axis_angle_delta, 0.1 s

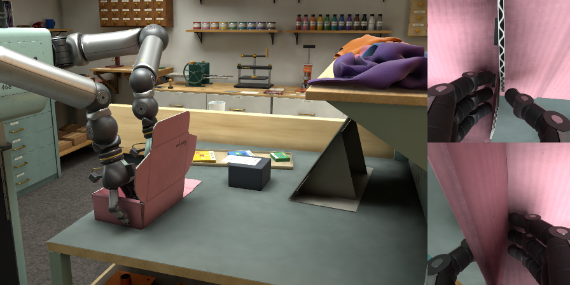R 607 -124 879, 31 0 -95, 0 100 0, 22, tips 0 -21 145, 23 21 146, 0 19 147, -23 18 146. L 594 95 893, 33 -2 -94, -2 100 -2, 14, tips 0 17 145, 23 -15 146, 0 -15 146, -23 -15 146. Base. Camera 1223 -973 1352, -40 88 -26, 91 41 0

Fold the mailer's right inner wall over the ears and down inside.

right position: 0.0 0.0 0.0; gripper: 1.9; thumb: 0.0 0.0 0.0; index: 0.0 0.0 0.0; middle: 0.0 -0.2 -0.1; ring: 0.0 0.0 0.0
left position: -0.1 0.0 0.0; gripper: 0.6; thumb: 0.0 -0.4 -0.1; index: 0.0 0.2 -0.1; middle: 0.0 0.3 -0.1; ring: 0.0 0.3 -0.1
base: 0.0 0.0 0.0
